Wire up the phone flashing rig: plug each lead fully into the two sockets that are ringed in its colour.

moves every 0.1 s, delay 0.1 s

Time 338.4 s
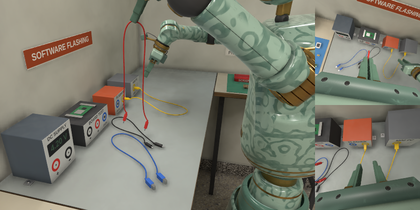C525 R488591523453588502504500600030e568553569 L485525450456589512526500597003e518502376

hold
hold
hold
hold
hold
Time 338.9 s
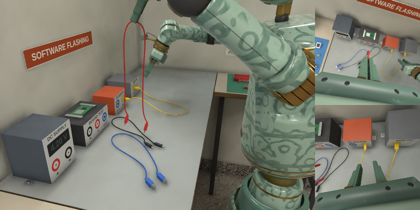C525 R488591523453588502504500600030e568553569 L485525450456589512526500597003e518502376

hold
hold
hold
hold
hold
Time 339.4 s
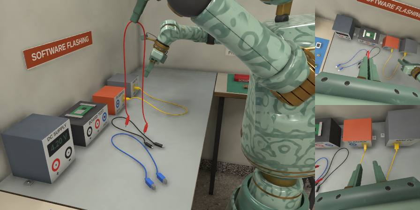C525 R488591523453588502504500600030e568553569 L485525450456589512526500597003e518502376

hold
hold
hold
hold
hold
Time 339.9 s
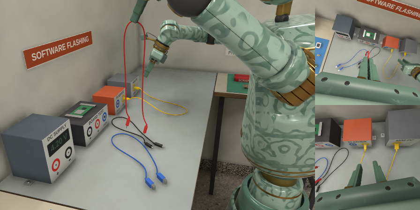C525 R488591523453588502504500600030e568553569 L485525450456589512526500597003e518502376

hold
hold
hold
hold
hold
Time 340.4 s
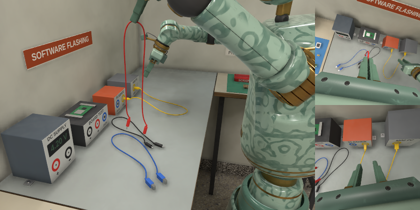C525 R488591523453588502504500600030e568553569 L485525450456589512526500597003e518502376

hold
hold
hold
hold
hold
